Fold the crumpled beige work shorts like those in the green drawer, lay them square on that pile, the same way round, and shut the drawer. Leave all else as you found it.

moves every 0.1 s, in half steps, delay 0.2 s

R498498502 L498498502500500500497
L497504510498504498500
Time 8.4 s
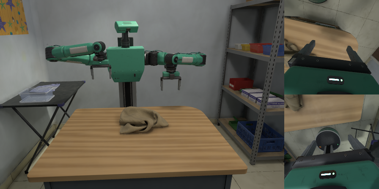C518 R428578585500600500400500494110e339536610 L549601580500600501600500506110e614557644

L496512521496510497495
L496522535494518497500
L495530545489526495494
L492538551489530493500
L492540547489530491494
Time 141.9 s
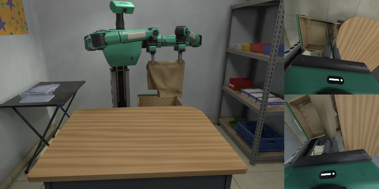C518 R519557604501600500492500400007e431512573 L568557605500600500503500400007e614521683

R474498489500506500500 L477496477500506498500 B500500517
R478498489500504500500 L479496478500506500500 B500500514
R483496490500504500500 L482496482 B500500511
R485498492500504500500 L484498486498502500500 B500500509
R487498496 L489498491498502500500 B500500507
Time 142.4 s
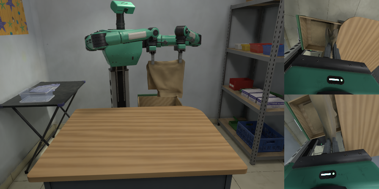C518 R519557604501600500492500400007e433512569 L568557606500600501503501400007e613521684

L492496497500502500500 B500500504
hold
hold
hold
hold
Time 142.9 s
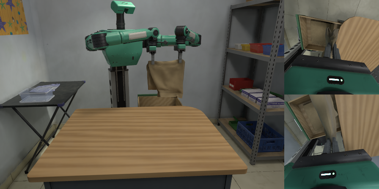C518 R519557604501600500492500400007e433512568 L568557606500600500503500400007e613521684

hold
hold
hold
hold
hold
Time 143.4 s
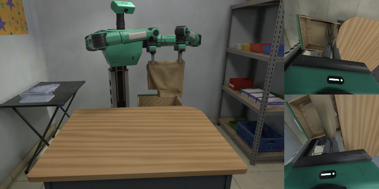C518 R519557604501600500492500400007e433512568 L568557606500600500503500400007e613521684

hold
hold
hold
hold
R494508503 L496508500
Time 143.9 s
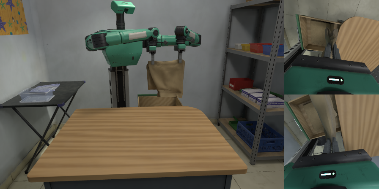C518 R519557604501600500492500400007e433512568 L568557606500600500503500400007e613521684

R494520501500498500500 L494520501
R492534501500496500500 L494534501
R492542501500496500500 L494542501
R492548501500494500500 L492548501
R492548501 L492548501
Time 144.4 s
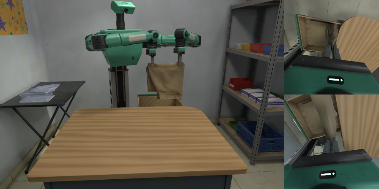C518 R518564604501600500494500400007e432516568 L567564606500600500503500400007e613524685

R492548499500496502500 L492546501
R492548499500494502500 L494546501
R494548499 L496546499
R494548499 L496548497500498500500
R495546493500498500500 L497546492
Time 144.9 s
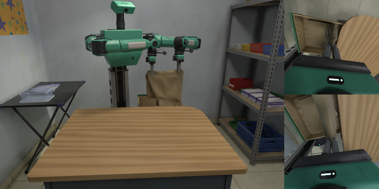C518 R517578604500600500498500400007e431524567 L566578605500600500503500400007e613529685

R496546486 L497546488e497514488
R498544482 L498542482e496512484
R497542478 L497540478e493514477
R497540474 L499538472
R498536470 L500536470
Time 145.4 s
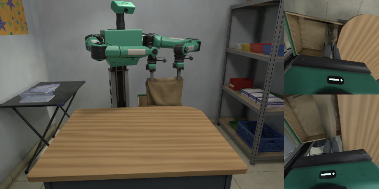C518 R517591600500600501499501400007e430531567 L566591601500600500503500400007e612533682

R498536470 L498536470
R498534470 L498534470
R499526476 L499524474
R498518482 L500516482
R497508490 L499508492
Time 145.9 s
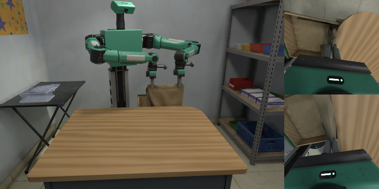C518 R517600592500600501499501400007e428535567 L567600593500600501503501400007e609537675

L498500498
hold
hold
hold
hold
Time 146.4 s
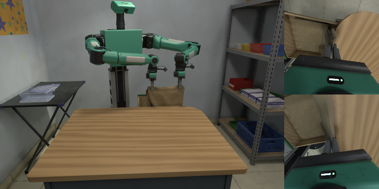C518 R517602590500600500499500400007e428536567 L567602592500600500503500400007e609538674

hold
hold
hold
hold
hold
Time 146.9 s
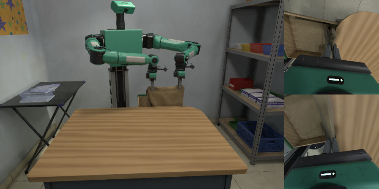C518 R517602590500600500499500400007e428536567 L567602592500600500503500400007e609538674

hold
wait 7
R497508506 L499508506
R498520512 L497520510
R496534519 L496532519
R497542525 L497540525
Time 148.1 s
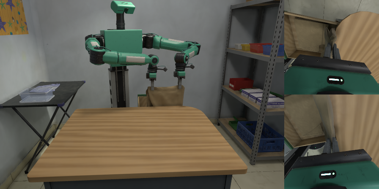C518 R517603591500600500499500400007e428537567 L567603593500600500503500400007e609539675

R495546529 L497546529
R496544531498498500500 L498544531
R496542533 L498542532
R494542535500498500500 L496540535e502510518
R495540539 L496540537e502506516
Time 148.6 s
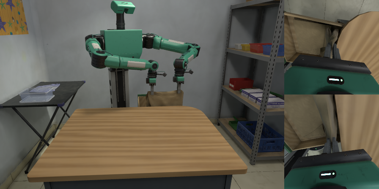C518 R517615597500600500499500400007e431544569 L567615599500600500503500400007e610543680

R495536541500498500500 L497536539
R495532543 L497532543
R496530547500498500500 L497528545
R496524549500496500500 L496524549
R496522549 L496522551
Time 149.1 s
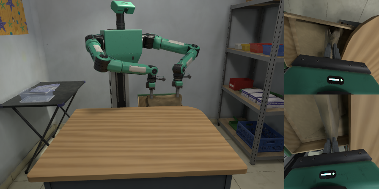C518 R517625608499600500500500400007e434550573 L566625609500600500503500400007e611544687

R494522551 L496522551
R494522551500498498500 L496522549
R496524549 L498526549
R496528547500498500500 L496528547
R496530547 L498528547
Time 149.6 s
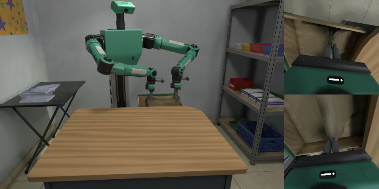C518 R516632621500600500502500400007e438556576 L566632623500600500503500400007e612545697

R495530545 L497528545
R495530545 L497532545
R495532545 L495532545
R495534543500498500500e511534525 L497534545
R495534543e511534525 L497534543
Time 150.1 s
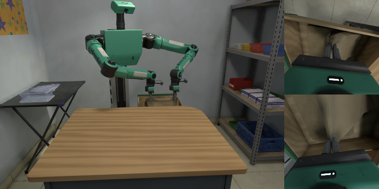C518 R516641633500600500503500400007e443562582 L566641635500600500503500400007e612546704

R495536541 L497536539
R495536541 L497536541
R497536539 L497536541
R496534537 L496534537
R497522525 L497522525
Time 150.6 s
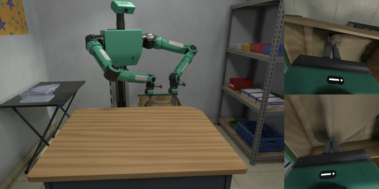C518 R516651644500600500503500400007e447570589 L565651646500600500503500400007e612547709

hold
hold
hold
hold
hold
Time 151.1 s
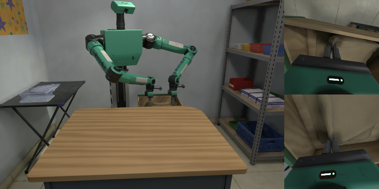C518 R515655648500600500503500400007e448572591 L565655649500600500503500400007e612548710

hold
R498498500
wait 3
R497506510 L499506510
R496514519 L498514518
R497516525 L497516525
R497516525 L499514522
R497516525 L499516524e500498502
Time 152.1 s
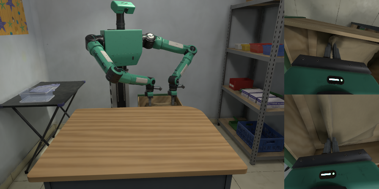C518 R515657650500600500503500400007e449574593 L565657652500600500503500400007e611548712

R497516523 L499518522
R495516523 L497516523
R495518525 L497516525
R497518525 L497516525
R497516523 L499516522
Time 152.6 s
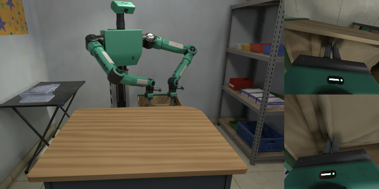C518 R515662656500600499503500400007e451578597 L565662658500600500503500400007e611549713

L498510514
hold
R498500502
hold
hold
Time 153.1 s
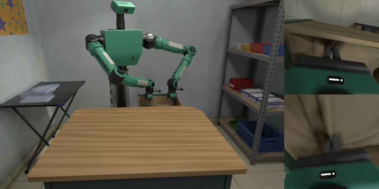C518 R515665659500600499503499400007e452579599 L565665661500600500503500400008e611549714

R498498502502500500529 L500496502500500498528
R498494500502500500530 L500492500500500498530
R498482500 L498480500500500500500
R498468500500500500506 L496468500
R498460500 L498460500
R498462500e499488490 L498460500
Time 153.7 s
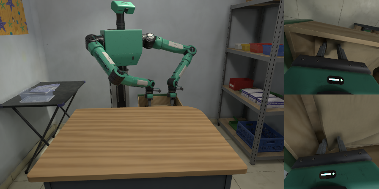C518 R515662659500600500503500400039e452577598 L565662661500600500503500400038e611547715

R498460500e499490490 L498462502
R498462498500500500507 L496462500500500500505
R495462491 L500464498
R490460481500502500513 L501464496500500500505
R484448468500504500500 L503454494
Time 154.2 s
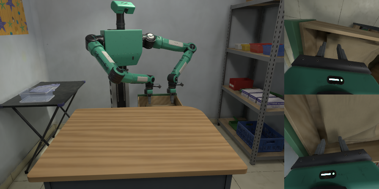C518 R515652659500600500503500400046e452574594 L565652661500600500503500400043e612542719

R479434460500504500512 L505444491500500500505
R476428457500504500500 L505438491
R478426456500504500513e471462459 L507436489500500500505
R478426456500504500500 L507438489
R478430456500504500506 L507440489
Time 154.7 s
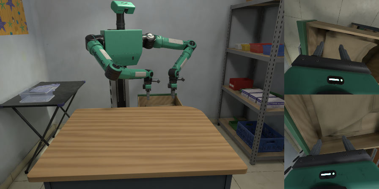C518 R510636649500600500500500400081e445564584 L566639659500600500503500400058e612535724

R481442464 L503450494
R487458475500502500500 L501464496
R493478489 L500482498
R496492497 L500492500500500498503
hold
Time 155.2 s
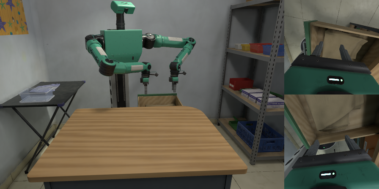C518 R506621640501600500498500400090e439556577 L568626656500600500503500400058e612531727

L498498500500500500500
hold
hold
hold
R489488491500506500503 L497500510494500499500
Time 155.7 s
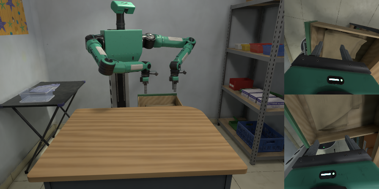C518 R506621640500600500497500400090e439556577 L568626656500600500503500400061e612531727

R475474481500510500506 L496500521486500498497
R462460470498516500500 L494498535478500499500
R451450462500520500504 L491498543471500497500
R446448458500522500500e436478470 L489498544469498498500
R444450457500522500504e432482474 L487498542469500498500
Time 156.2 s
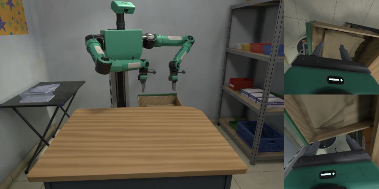C518 R499614634500600500486500401100e431551572 L568626663501599485503485401058e610525738

R442454457500522502500e430476474 L487498540469500498500
R442454457500524500504 L487498540469500498500
R440456457500524500500 L485498540468500498500e473474546
R436460457500524500500 L485498540468500498497
R434464458500524502500 L483498538468500498500
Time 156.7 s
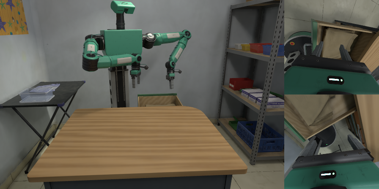C518 R484601622501600500466500406108e411545565 L564626673503591458503458409058e603514751

R437468459500526502500 L481500541469502498500
R443472465500526500500 L475504545473502497500
R450478470498524500500 L472510550477500497500e481512529
R450478472498526500500 L466516551477500497500e526520463
R444478469500528502500 L458522552476502499497e565542393
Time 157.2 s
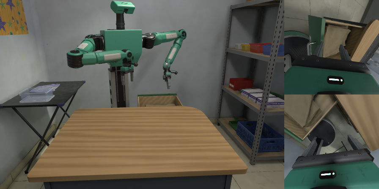C518 R469593612500600500445500417108e389539563 L559627685505577436502436423055e596513763

R437478463500530502500 L450526549472502501500e576586364
R433478462500532500500 L445532543470500500500e553628373
R431476464500532500500 L443536541470500500497
R430478468500532500500 L440540536472500499500e495652428
R430482468500532500500 L445544527474500499500e475636461
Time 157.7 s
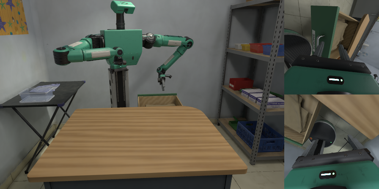C518 R453588602500600500424500435108e366535567 L547635698504559419502419441049e610538734

R428486469500532500500 L446552521478500499500e462620489
R434488470500530500500 L451552512482502500496e458596505
R447490476500522500500 L461542507488502499500e465566512
R466494484500514502500 L476526505492500499500e477538511
R485496494 L490512501e489516507
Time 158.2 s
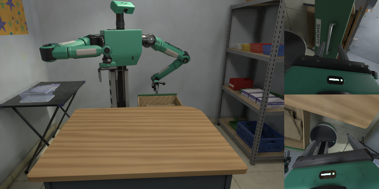C518 R436584594501600500409501458108e344531578 L533648702503542409501409458045e601567730

hold
R500500502498500500500
R498500502
hold
hold
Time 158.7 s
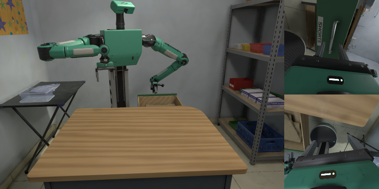C518 R434584593500600500408500460108e342530579 L532649702503540409501409460045e599569731

hold
L502500502
hold
L500500502
hold
hold
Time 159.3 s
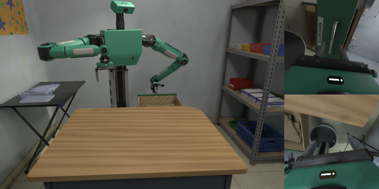C518 R434584593500600500408500460108e342530579 L533649703503541409501409459045e599569731

L500506484500500500497e500498504
L500514468500500500494e499498506
L499516462
L499516462500500500496
L501516462
L502514466
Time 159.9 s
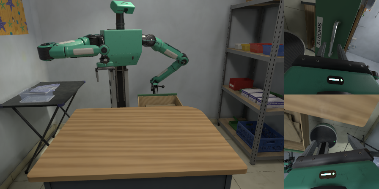C518 R434584593500600500408500460108e342530579 L533652696503541409501409459035e599570731

L500510480
hold
hold
hold
L500498500500500500465
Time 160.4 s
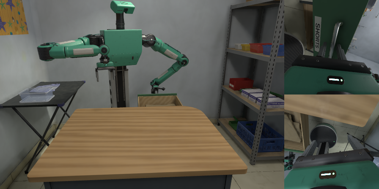C518 R434584593500600500408500460108e342530579 L533655690503541409501409459035e599571729

hold
hold
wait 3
L499502492
L500500480
L499500462
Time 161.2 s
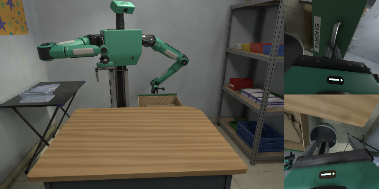C518 R434584593500600500408500460108e342530579 L533655690503540409501409460012e599571729

L500500448
L501500441
L501500443
L501500443
L501500445e505504475
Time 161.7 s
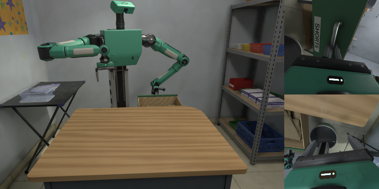C518 R434584593500600500408500460108e342530579 L533655680503541409501409459012e600570727

L501500443
L501500441
L501500443
L501500443
L501500445
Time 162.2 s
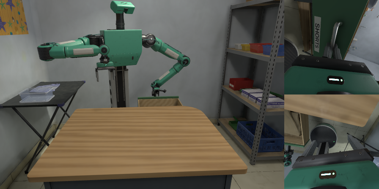C518 R434584593500600500408500460108e342530579 L534655667504541409501409459012e601571722

L501500443
L501500443
L501500443e501506472
L501500443
L501500443
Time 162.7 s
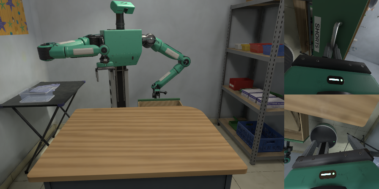C518 R434584593500600500408500460108e342530579 L534655654504541409501409459012e601572717

L501500445
L501500445
L501500443
L501500443
L501500443e498506468
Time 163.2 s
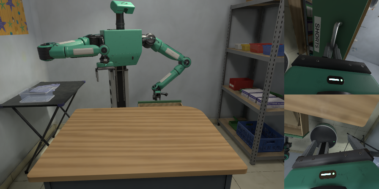C518 R434584593500600500408500460108e342530579 L534655641504541409501409459012e601574711

L501500443e498506466
L501500443e498506468
L501500443
L501500445
L501500445
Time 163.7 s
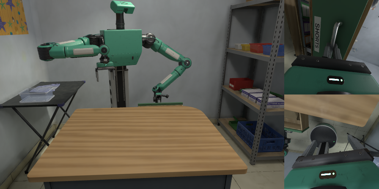C518 R434584593500600500408500460108e342530579 L535655628504541409501409459012e600575704

L501500445
L501498443
L501498443
L501498443e496504464
L501498445e495502462
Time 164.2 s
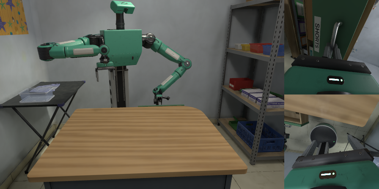C518 R434584593500600500408500460108e342530579 L535656615504541409501409459012e598577698

L501498445
L501498445
L501498443
L501498443
L501498445
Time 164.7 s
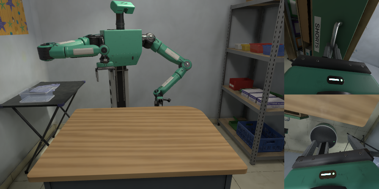C518 R434584593500600500408500460108e342530579 L535656602504541409501409459012e597578690

L501498456
L502498466
L501498472
L501498474e495498478
L501498476
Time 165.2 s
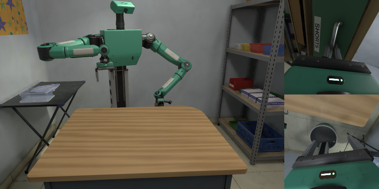C518 R434584593500600500408500460108e342530579 L536656592504541409501409459012e595579685

L501498476
L501498474
L501498474
L501498476
L501498478
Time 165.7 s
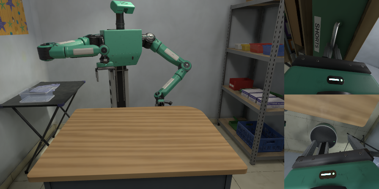C518 R434584593500600500408500460108e342530579 L536656587504541409501409459012e594579682

L500498484
L501498490
hold
hold
L501498490
L500498486
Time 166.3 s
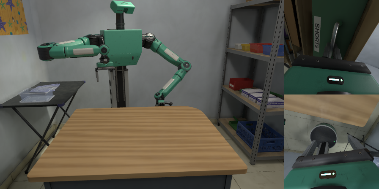C518 R434584593500600500408500460108e342530579 L536656584503541409501409459012e593579680

hold
hold
hold
L501498494500500500522
L500498500500500500523
L498498512
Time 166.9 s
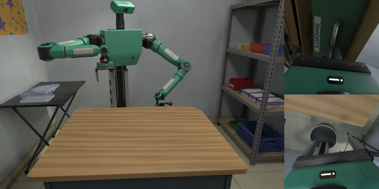C518 R434584593500600500408500460108e342530579 L536656583503541409501409459014e593579680

L497492527498500500503
L499484538
L498480549e517486524
L498478551
L498476549500500500520
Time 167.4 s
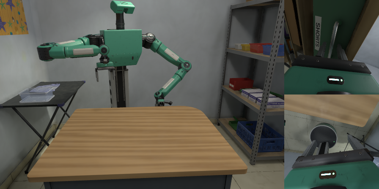C518 R434584593500600500408500460108e342530579 L536654589503541409501409459038e596578684

L500474546
L502474546500502500522
L502472548
L504472548500500500521
L506470546e515476526
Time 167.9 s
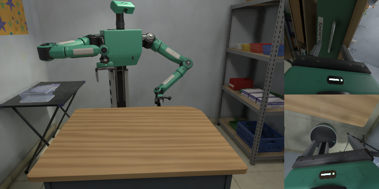C518 R434584593500600500408500460108e342530579 L536647601503541409501409459080e600573693

L507470541498500500511
L506474532
L505482526
hold
L501496506
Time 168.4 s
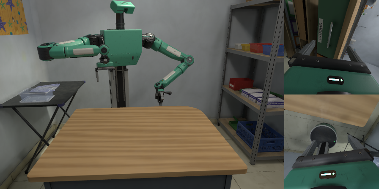C518 R434584593500600500408500460108e342530579 L537640612503541409501409459110e604568701

hold
hold
hold
hold
hold
